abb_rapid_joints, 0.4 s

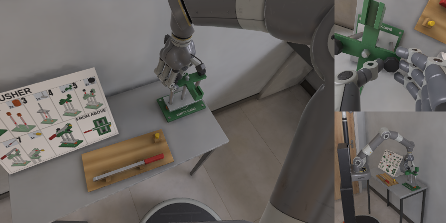R joints 19 37 38 94 -44 67 -119, 635 86 224, 0 0 -100, -62 79 0, 28, tips 0 -24 175, 30 19 176, 0 27 178, -30 20 176. Torso joints 787. Base. Camera 169 170 804, 49 -8 -87, -4 -100 7
MoveAbsJ [18.8,37.4,37.7,94.0,-44.4,67.3,-119.3], vmax, fine, tool0;
g_MoveTo 27.6;
Set_thumb [0.0,-23.8,174.7];
Set_index [30.3,19.1,176.1];
Set_middle [0.0,27.1,178.2];
Set_ring [-30.3,19.8,176.1];
Set_torso [786.7];
Set_base [0.0,0.0,0.0];

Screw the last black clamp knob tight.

MoveAbsJ [14.2,35.6,31.2,94.1,-39.2,65.7,-82.0], vmax, fine, tool0;
g_MoveTo 12.6;
Set_thumb [0.0,-12.3,171.5];
Set_index [30.3,15.9,176.2];
Set_middle [0.0,14.4,175.3];
Set_ring [-30.3,16.9,176.2];
